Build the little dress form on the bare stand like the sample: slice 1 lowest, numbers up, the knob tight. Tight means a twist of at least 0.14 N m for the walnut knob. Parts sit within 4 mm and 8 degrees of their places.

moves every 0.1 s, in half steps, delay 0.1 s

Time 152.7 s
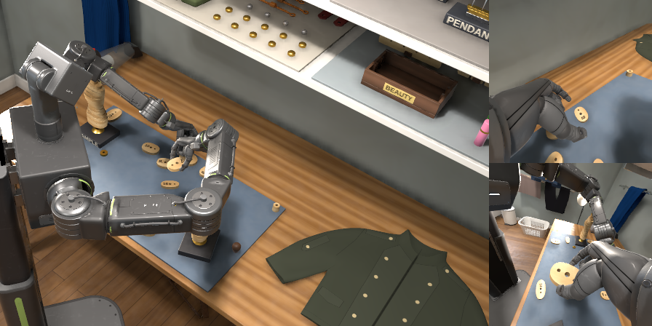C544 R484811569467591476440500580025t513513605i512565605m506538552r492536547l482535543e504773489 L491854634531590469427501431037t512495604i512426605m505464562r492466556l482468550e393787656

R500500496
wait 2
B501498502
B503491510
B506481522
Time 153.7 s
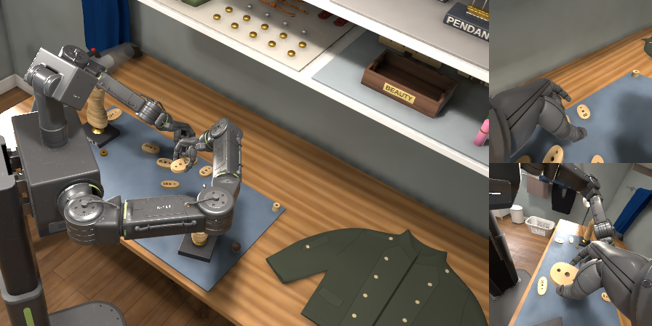C544 R487811568470591473433500574025t513513605i512565605m506538552r492536547l482535543e514773490 L488854634534590472434501425037t512495604i512426605m505464562r492466556l482468550e390787646

B523441569
B524437573
B526435576
B527435577
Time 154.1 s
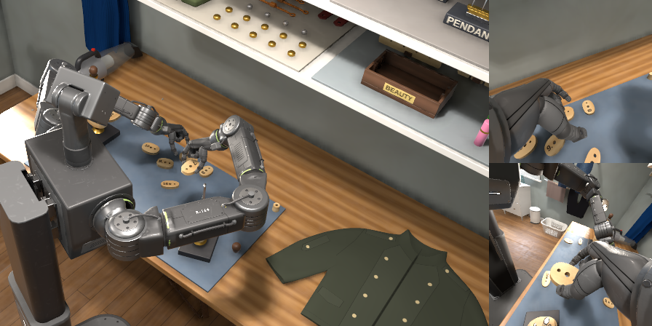C544 R495812567475591467420500560025t513514605i512565605m506538552r492536547l482535543e536773496 L483854632538590479449501414037t512495604i512426605m505464562r492466556l482468550e384787625

B526435577
B525437574
B523441569
B521447562
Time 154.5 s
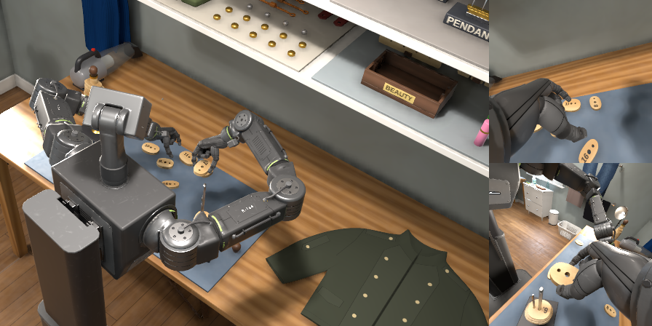C544 R504812568483591463409500541025t513514605i512565605m506538552r492536547l482535543e559773508 L478854628542590488470501405037t512495604i512426605m505464562r492466556l482468550e382787600

B518454554
B514462544
B510471534
B507481523
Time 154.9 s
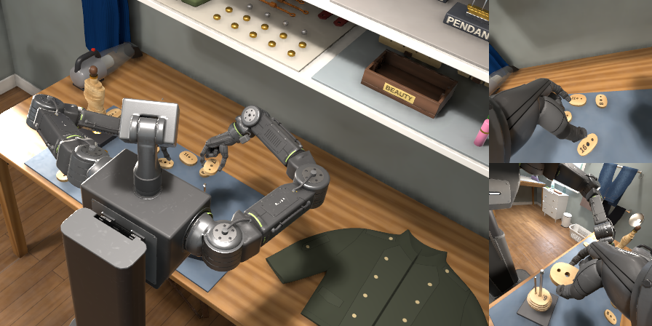C544 R510812570489591461403500526025t513514605i512565605m506538552r492536547l482535543e574773520 L475854625543590495485501401037t512495604i512426605m505464562r492466556l482468550e385787582

B504491511
hold
hold
hold
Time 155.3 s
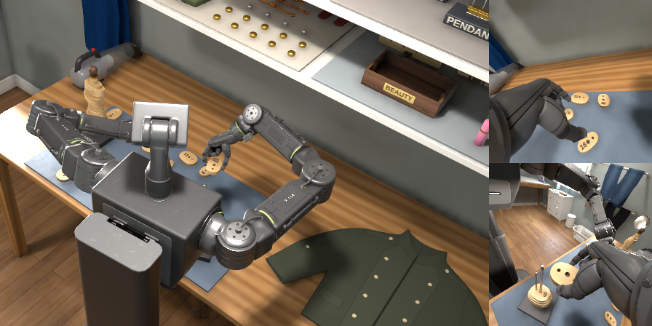C544 R511812571491591460402500522025t513514605i512565605m506538552r492536547l482535543e578773523 L474854625544590496489501401037t512495604i512426605m505464562r492466556l482468550e386787578

hold
hold
hold
hold
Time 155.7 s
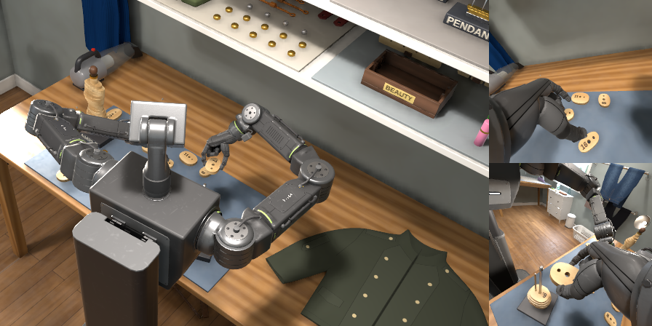C544 R511812571491591460402500522025t513514605i512565605m506538552r492536547l482535543e578773523 L473854625544590496489501401037t512495604i512426605m505464562r492466556l482468550e386787578

hold
R503492494
R510488490500502500500e509488491
R517486486e513480486
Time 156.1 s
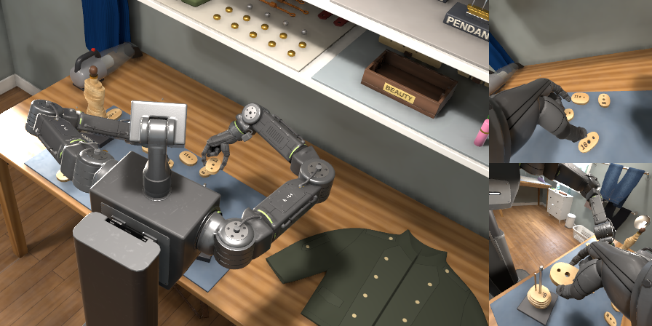C544 R511811571491591460402500522025t513514605i512565605m506538552r492536547l482535543e578773523 L473854625544590496489501401037t512495604i512426605m505464562r492466556l482468550e386787578

R520492482500504500500e515476482
R515500485
R509508491
hold
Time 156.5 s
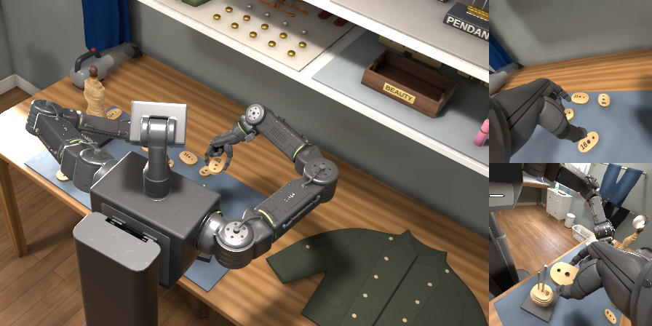C544 R513810569491591460403500524025t513514605i512565605m506538552r492536547l482535543e580770521 L473854625544590496489501401037t512495604i512426605m505464562r492466556l482468550e386787578

hold
hold
hold
hold
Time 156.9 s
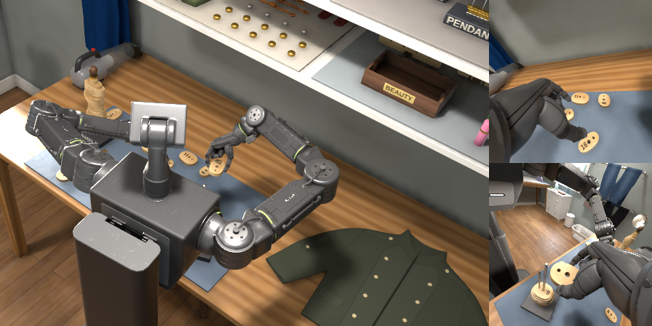C544 R514811569490591460403500524025t513514605i512565605m506538552r492536547l482535543e580770520 L473854625544590496489501401037t512495604i512426605m505464562r492466556l482468550e385787578

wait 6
R496500489
R488500477
R475500459500498500500
R465500444498498501500
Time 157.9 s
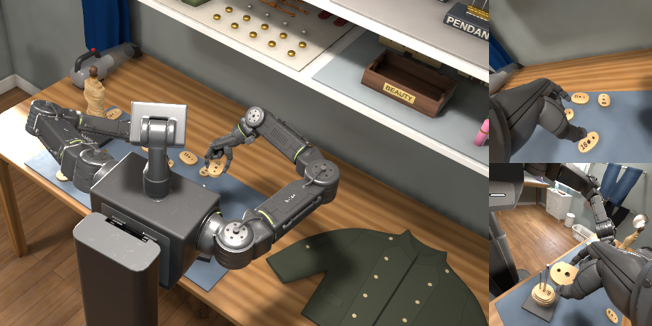C544 R513811567491591460403500524025t513514605i512565605m506538552r492536547l482535543e581770520 L473854625544590496489501401037t512495604i512426605m505464562r492466556l482468550e385787578

R460506440e509496491
R462512443t500512498i502487498
R475520459499498503500t500515497i502485497
R487522475t500512498i502488498
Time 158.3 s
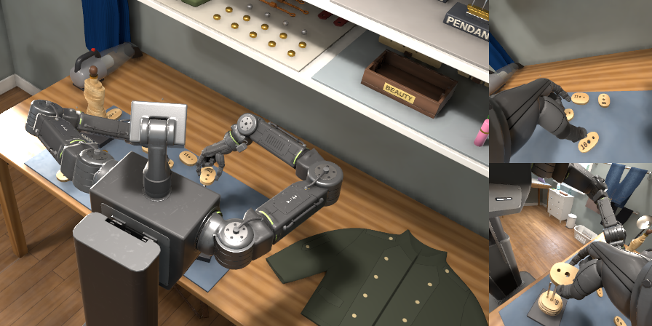C544 R507813559491591460403501523025t513514605i513565605m506538552r492536547l482535543e582769518 L473854625544590496489501401037t512495604i512426605m505464562r492466556l482468550e386787578

R495516487t500510498i501490498
R499510494t500511498
R500504496500500500500i501490499
hold
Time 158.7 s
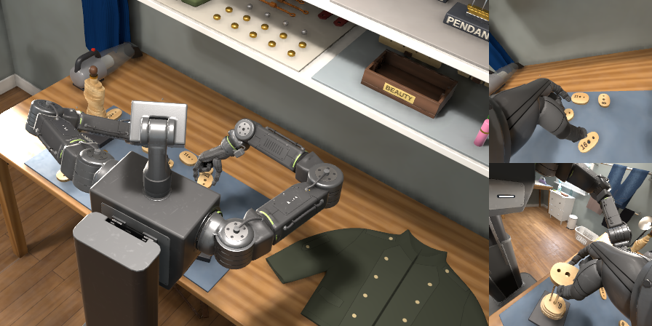C544 R506815557490591459403499522025t512513604i513565605m506538552r492536547l482535543e583771518 L473854625544590496489501401037t512495604i512426605m505464562r492466556l482468550e386787578

hold
hold
R501500497t502510499
R501504497499500498500
R501508497
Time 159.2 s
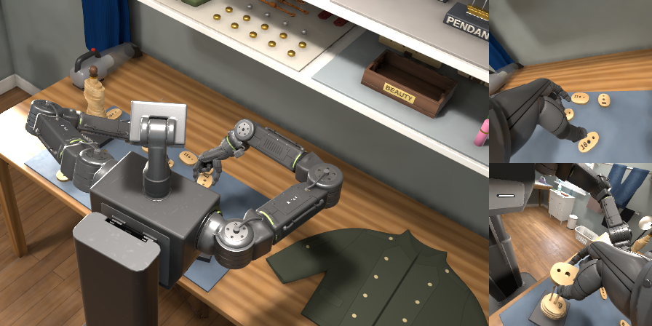C544 R506815557490591459403500522025t512514604i513566606m506538552r492536547l482535543e583771518 L473854625544590496489501401037t512495604i512426605m505464562r492466556l482468550e386787578

R501510497
R501512497
R501514497
R501514497
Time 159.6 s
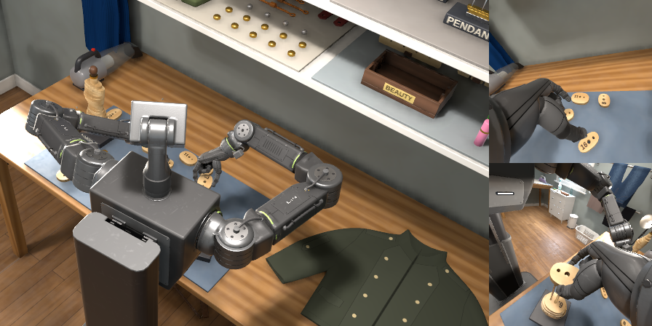C544 R506817557491591459403501522025t513514604i513565606m506538552r492536547l482535543e583772518 L473854625544590496489501401037t512495604i512426605m505464562r492466556l482468550e386787578

R501514497
R501514497
R501514497
hold
